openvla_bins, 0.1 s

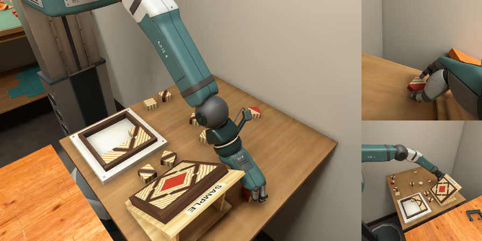R 182 175 624, 26 64 73, 41 61 -68, 28, tips 15 17 124, 15 76 126, 6 44 74. Base. Camera 575, 0 -75 -67

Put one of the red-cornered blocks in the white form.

128 128 129 128 128 128 75 128 128 128 128 128 128 128 128 128 128 128 128
